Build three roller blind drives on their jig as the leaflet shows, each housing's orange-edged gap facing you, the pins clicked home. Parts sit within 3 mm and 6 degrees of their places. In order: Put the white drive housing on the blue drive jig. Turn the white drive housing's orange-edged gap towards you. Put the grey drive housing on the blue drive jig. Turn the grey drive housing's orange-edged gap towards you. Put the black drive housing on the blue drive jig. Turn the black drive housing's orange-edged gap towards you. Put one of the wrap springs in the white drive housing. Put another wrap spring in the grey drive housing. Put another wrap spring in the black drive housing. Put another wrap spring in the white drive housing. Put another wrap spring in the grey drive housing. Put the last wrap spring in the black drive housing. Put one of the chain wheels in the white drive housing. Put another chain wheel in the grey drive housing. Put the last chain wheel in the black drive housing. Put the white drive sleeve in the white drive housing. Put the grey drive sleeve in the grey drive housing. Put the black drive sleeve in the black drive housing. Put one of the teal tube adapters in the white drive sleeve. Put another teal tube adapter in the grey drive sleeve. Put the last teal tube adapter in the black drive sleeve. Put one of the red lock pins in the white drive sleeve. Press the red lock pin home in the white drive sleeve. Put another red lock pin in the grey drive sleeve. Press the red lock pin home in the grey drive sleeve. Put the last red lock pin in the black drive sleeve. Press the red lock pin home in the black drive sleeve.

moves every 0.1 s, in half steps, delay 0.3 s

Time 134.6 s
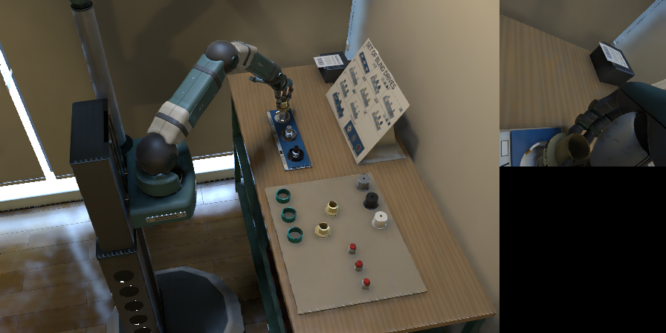C546 R536831651500600500556500583025t515525624i524565626m506566625e484722569

R500528500
R500536500
R502544499
R502542499
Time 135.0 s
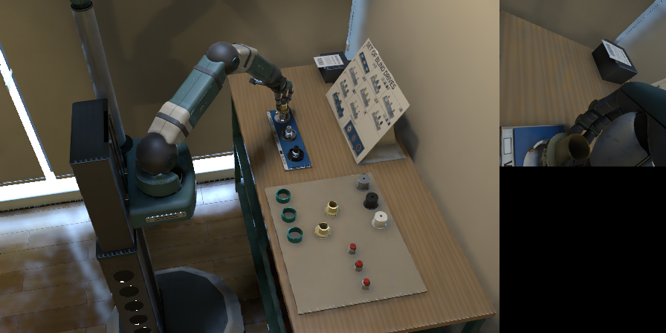C546 R536835651500600500556500583026t515525624i524565626m507566625e485725570

R499530498
R499514498
R500504500
hold
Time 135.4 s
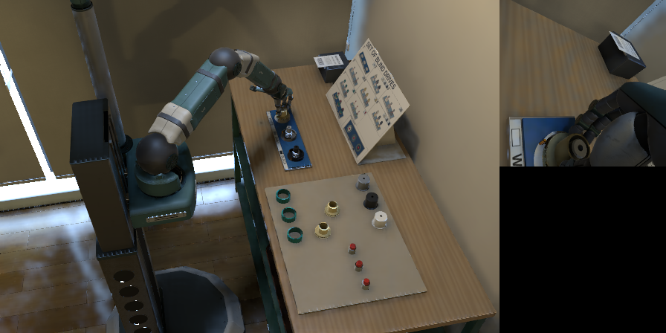C546 R536843651500600500556500583026t515525624i524565626m507566625e486731572

R500500500
hold
Rt502511498i499493498m500497499
R500498500t501504500i499497500m500499500
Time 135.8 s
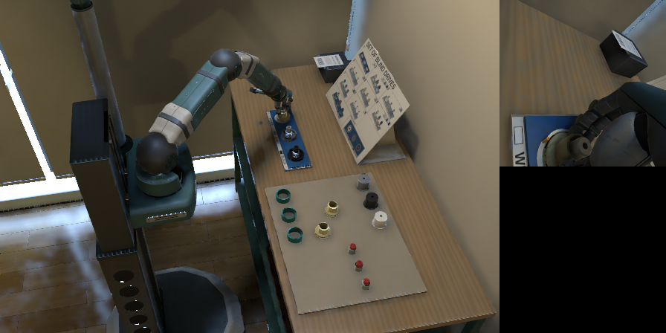C546 R536844651500600500556500583026t515525624i524565626m507566625e486732572

R500496500t500499500i500501500m500501500
R500490500t500497500i500503500m500503500
R500484500t500495500i500505500m500505500
R499470498t500490499i500513499m500510500
R501460493500502500500t500494500i500509500m500508500
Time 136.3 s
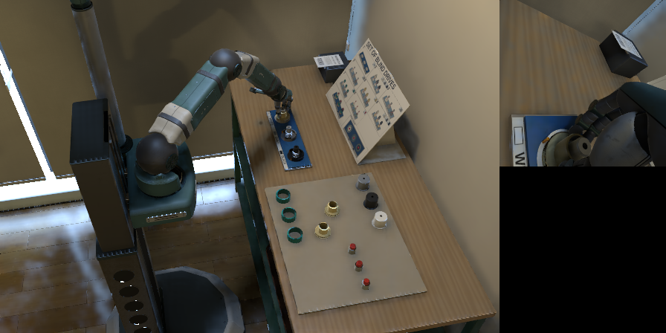C546 R536844651500600500556500583028t515523625i524567626m507567625e486731572

R510452471500504500500
R518456442500508500500
R526464413500512500500
R531476396498516501500
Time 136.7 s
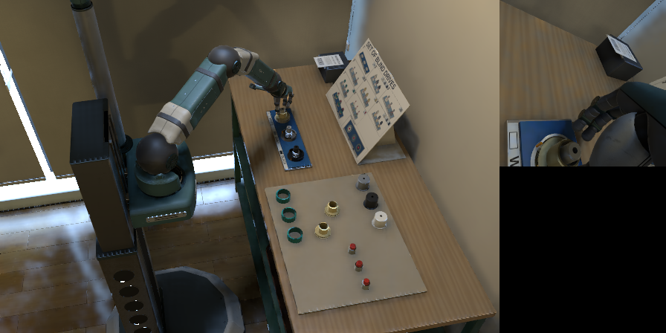C546 R536837650500600500557500582046t515516625i524578626m507577625e485724569

R536484388498518501500t500501500
R538490387498518501500
R537494386498518501500
R536496384498520501500
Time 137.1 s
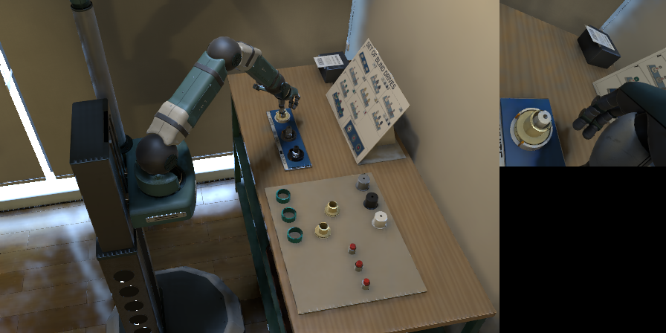C546 R541830632500600500564500577047t515516625i524578626m507577625e487712560

R537496386500520500500
R539498385500520500500
R537500386498520501500
R536500384498522501500
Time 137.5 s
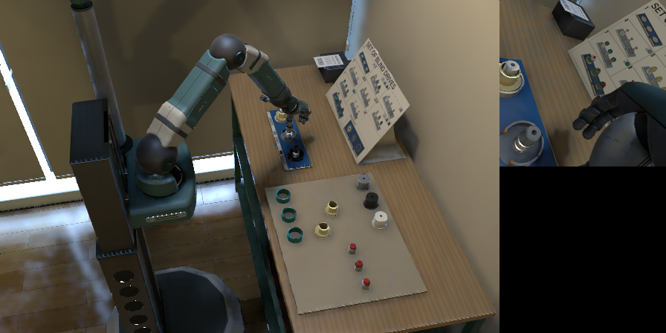C546 R548829609500600501574500567046t515517625i524578626m507577625e491705549

R538500383500522500500
R538502383500524500500
R538504383498524501500
R536506384498524501500
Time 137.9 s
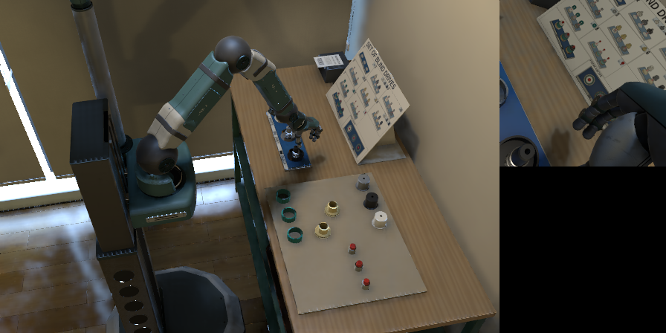C546 R556828586500600500584500555046t515517625i524578626m507577625e495701539

R536508384498524501500
R535512382500524500500
R536516384499524498500
R535520387499524498500
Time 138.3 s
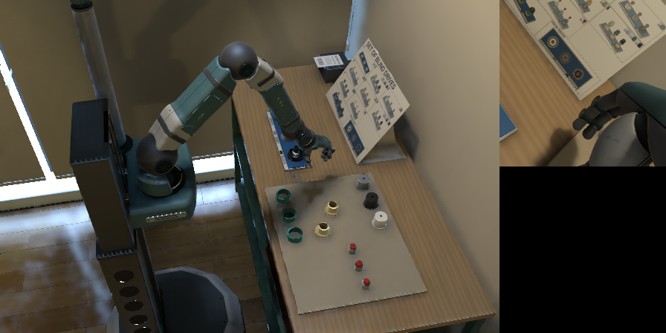C546 R563829562500600500592500539046t515517625i524578626m507577625e499700529

R530526403500520500500
R525532423498516501500
R515532450
R507526474499504498500
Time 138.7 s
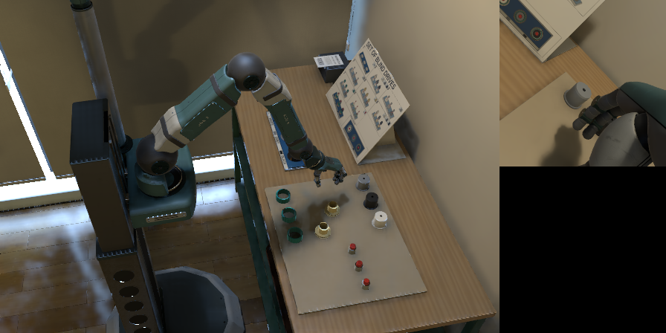C546 R570833540500600501597500523046t515517625i524578626m507577625e504703519

R503514487
hold
hold
R500500500
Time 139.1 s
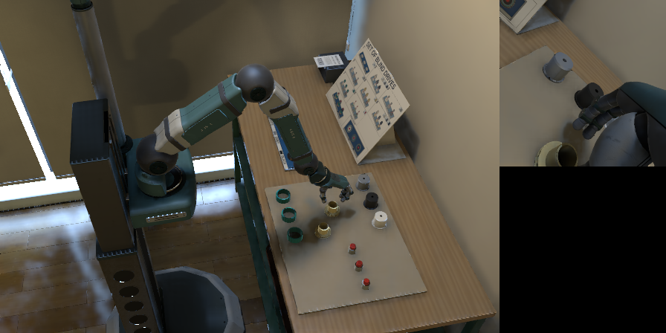C546 R573839532500600500599500517046t515517625i524578626m507577625e508707516

R500504500t500506500i500493500m500495500
R500518500
R499532498t500506500i500493500m500495500
R499530498t500505500i499492500m500495500
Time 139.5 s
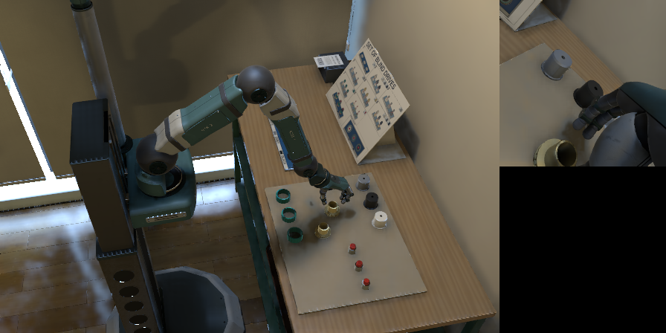C546 R573839531500600500599500517044t515518625i524576626m507576625e508707516

R499522498t500505500i500493500m500495500
R500512500t500506500i500492500m500495500
Rt500501499i500498499m500495500
Rt500504499i499495499m500499500
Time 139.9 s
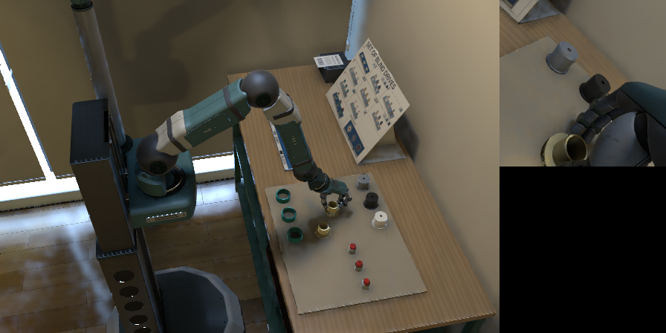C546 R573845531500600500599500517029t515524625i524567626m507569625e511711516

Rt501509498i499493498m500498499
Rt502515497i499491498m500496498
Rt502516496i498491497m500494497
hold
R500498500t501513497m500496499
R500492500t501510498i499492498m500497499
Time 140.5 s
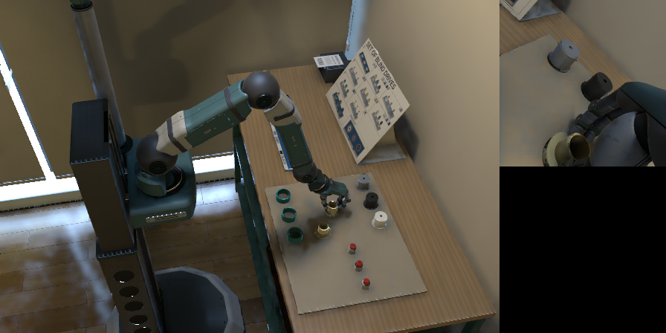C546 R573846531500600500599500517025t515526625i524565626m507567625e511712517

R498480501
R497462508
R494448519501496502500
R486442545500490500500
R476442570500484500500
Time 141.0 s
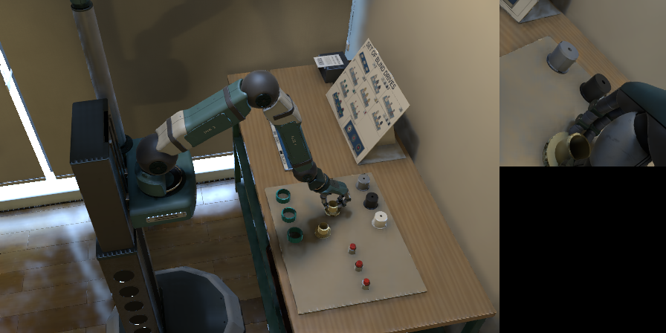C546 R572843531500600500599500517026t514526625i525565626m507567625e509708517

R468454589500480500500
R466466597501478502500t502512497m499496499
R466478602501478502500t502514497i498491498m499495499
R466484604500478500500t502515496m500495498
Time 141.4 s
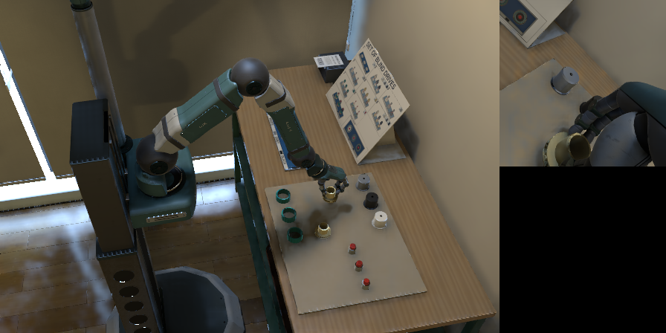C546 R569831542501600500597499525026t514526625i525565626m507567625e501700522

R463490605500476500500
R463494605500478500500m500495498
R464498607501478502500t502512497
R464500607501478502500t502513496
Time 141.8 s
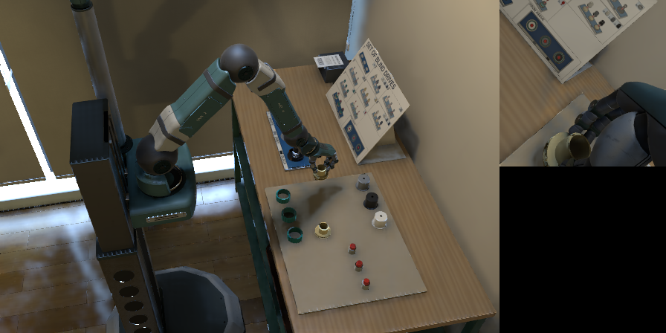C546 R562827562500600500591500540025t515526624i524565626m506567625e496698530

R461500606500478500500t502514496i498490497
R463500605502480499500
R463502605502480499500t502512498i498491498m500496499
R461504606500480500500t502514497i498491497m500495498
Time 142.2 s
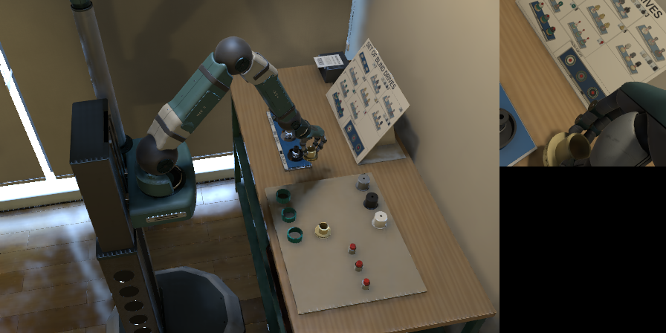C546 R555826583500600499584501555025t515526624i524565626m506567625e492700540

R461504606500480500500
R463508601500482500500i499490497
R467510587502486499500m500495499
R473512571502488499500
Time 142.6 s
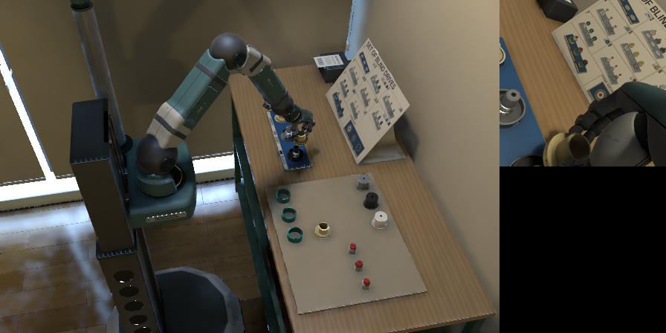C546 R547827605500600499575501567025t515526624i524565626m506567625e489704550

R480512550502492499500
R488514530t502511498i498493498m500497499
R494510514500498500500
hold
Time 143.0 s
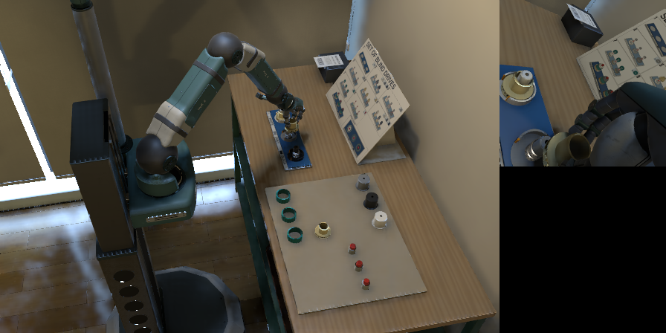C546 R542829621500600500567500574025t515526624i525565626m506567625e487709557

hold
hold
R499506498
R500512500
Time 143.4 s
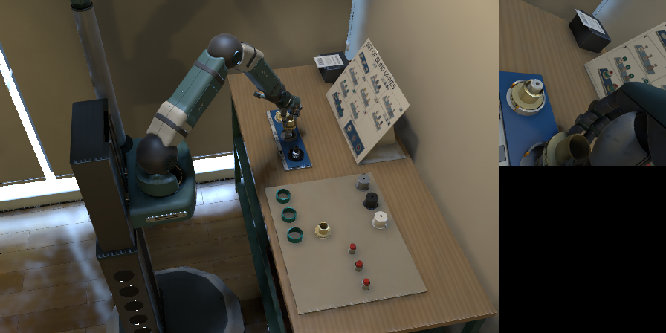C546 R541831624500600500566500575026t515525625i524565626m506567625e487710558

R500516500
R500518500
R499528498
R500536500
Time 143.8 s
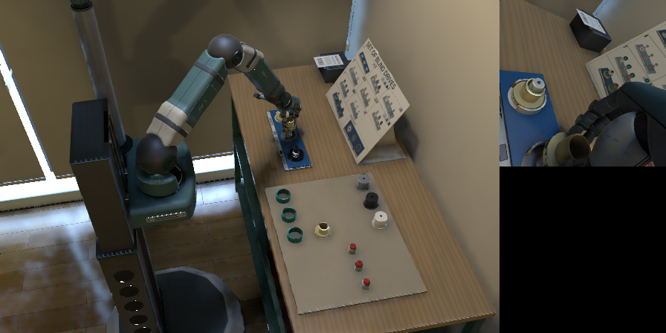C546 R541832624500600500566500575026t515525625i524565626m506567625e488711559

R500542500
R500540500
R500530500
R500516500
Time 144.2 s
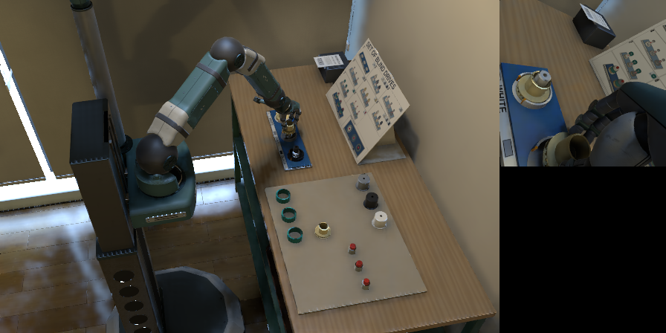C546 R540839624500600500566500575026t515525625i524565626m506567625e490716561

R500506500
hold
hold
hold
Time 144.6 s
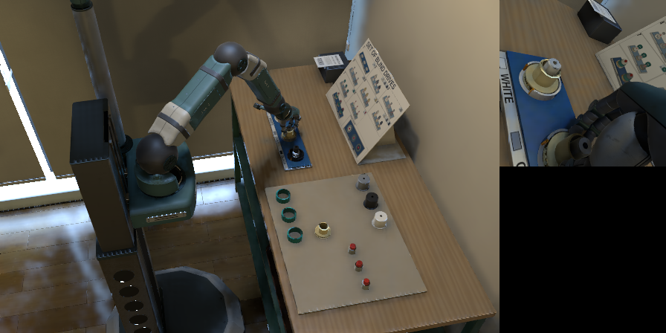C546 R540844624500600500566500575026t515525625i524565626m506567625e491719562

R500498500t501506499i499496499m500498499
R500496500t499500500i500499500m500499500
R500490500t500498500i500502500m500502500
R499484498t500496500i500504500m500505500
R499470498t501491499i500513499m500511500
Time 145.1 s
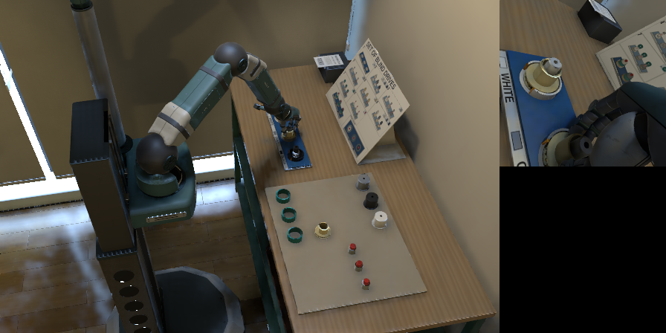C546 R540844624500600500566500575026t515525625i524566626m506567625e491719562

R502458495m500510500
R506452472500504500500t500495500i500507500m500505500
R511454445500510500500t500499500
R515464417500514500500t500501500
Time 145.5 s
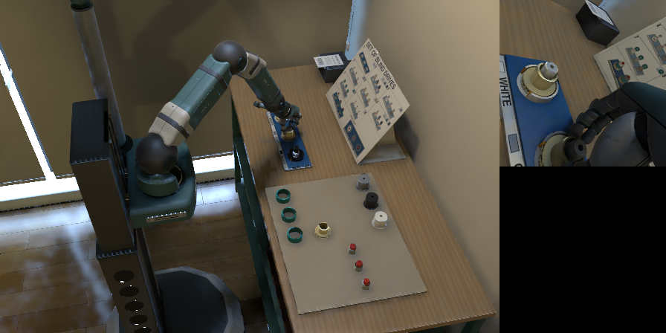C546 R540840624500600500566500575041t515518624i524574626m506575625e489715560

R520476401500516500500i500499500
R520486392498518501500
R522490391498520501500
R523492388498520501500
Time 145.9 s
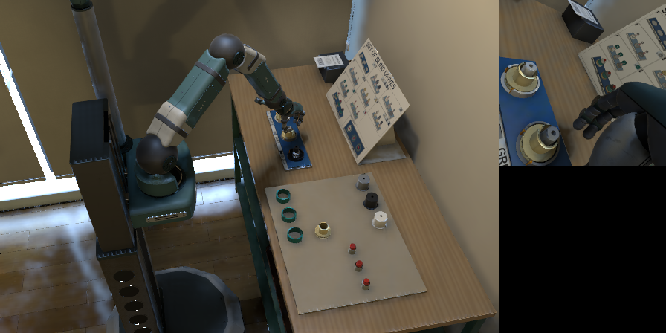C546 R543831611500600501571499570047t515516624i524578626m506578625e489705551

R523496388498520501500
R523498388498522501500
R523498388500522500500
R523498388500522500500
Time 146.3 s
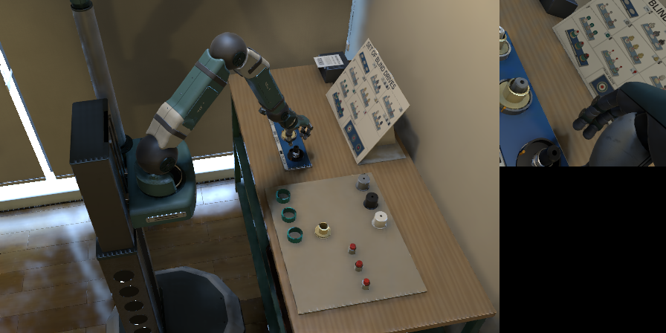C546 R547829589500600500580500559046t515516624i524577626m506577625e491699541

R525500387500522500500
R525500387498524501500
R525502387498524501500
R522504387500524500500
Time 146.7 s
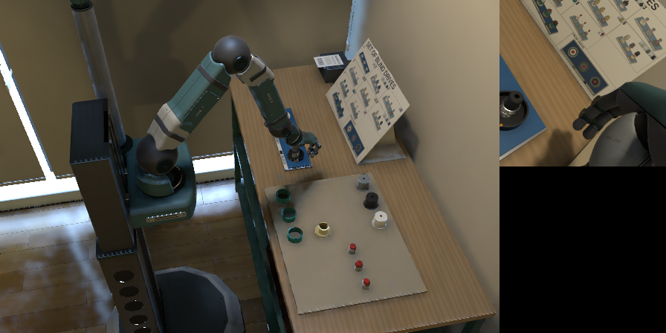C546 R551829567500600501589500546046t515516624i524577626m506577625e494696531

R522506387499526498500
R522508387500526500500
R524510386498526501500
R523516388498524501500
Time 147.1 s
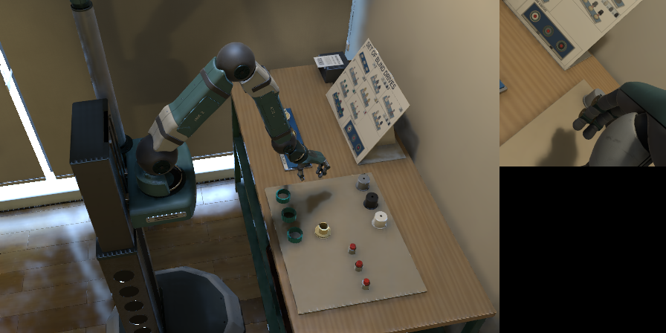C546 R556829544500600501596500529046t515516624i524577626m506577625e497695521

R522522391499524498500
R518528406499520498500
R513532427500516500500
R508532454498510501500
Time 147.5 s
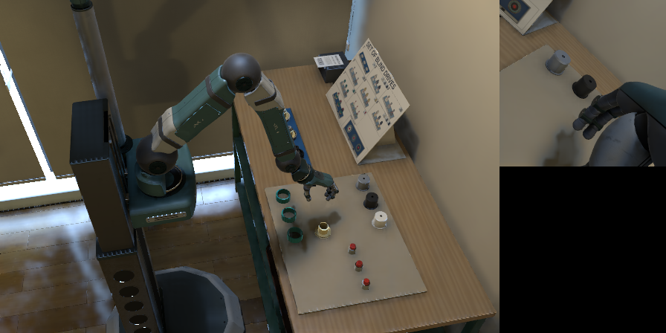C546 R560832522500600500599500511046t515516624i524577626m506577625e501698510

R503526474
R501514488
hold
hold
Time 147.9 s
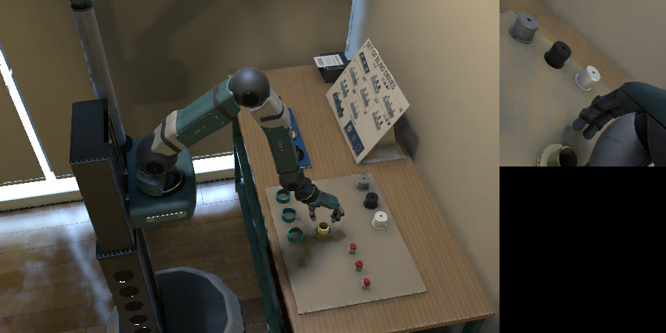C546 R563838510500600500600500501046t515516624i524577626m506577625e506702505

hold
R499516498500502500500t500505500i500494500m500495500
R499532498
R502534499i500494500m500495500
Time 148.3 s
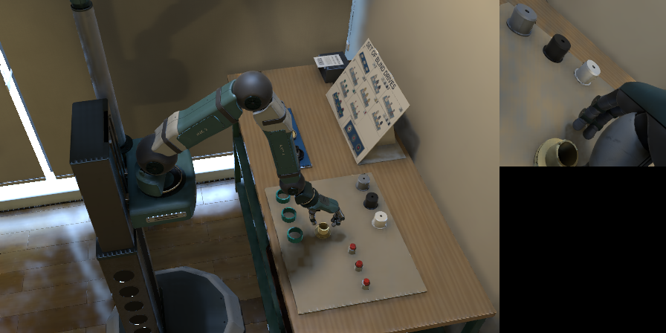C546 R562839509500600500600500501046t515516624i524577626m506577625e506703505

R502522499t500504500i500494500m500495500
R500510500i500494500m500495500
Rt500504500i500494500m500495500
Rt500504500i500493500m500495500
